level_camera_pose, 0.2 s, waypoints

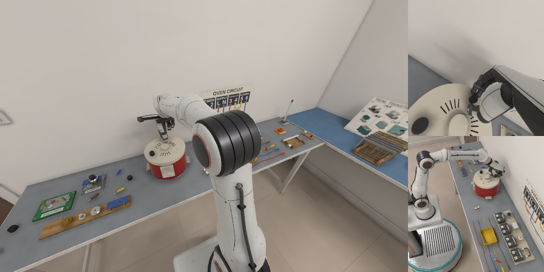R -238 507 646, 0 100 -2, -40 2 92, 32, tips 21 40 176, 33 93 178, 9 93 178, -14 57 94, -30 55 85. Camera 682, 0 61 79, 100 0 0
R441627412500600498460502592032t500500500i500500500m500500500r500500500l500500500

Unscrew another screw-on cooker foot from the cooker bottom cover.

R440627412500600499482501598032l500500499
